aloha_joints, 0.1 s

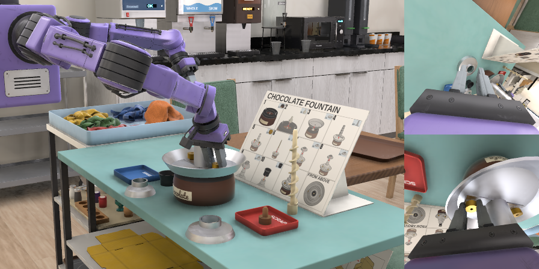R joints 57 79 100 112 -94 -56 23, 494 -327 116, 37 19 -91, -48 88 -1, 25. L joints 90 22 79 46 -31 -77 -133, 684 111 229, 9 -53 -84, 15 -83 54, 26. Torso joints 823. Base. Camera -311 -1543 537, 52 83 -23, 85 -53 0
[1.562, 0.381, 1.375, 0.801, -0.540, -1.346, -2.323, 0.27, 0.994, 1.379, 1.747, 1.961, -1.641, -0.971, 0.407, 0.27, 0.823, 0.000, 0.000, 0.000]

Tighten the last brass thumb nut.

[1.563, 0.380, 1.374, 0.802, -0.540, -1.345, -2.322, 0.27, 1.004, 1.363, 1.721, 2.028, -1.851, -1.051, 0.934, 0.38, 0.823, 0.000, 0.000, 0.000]
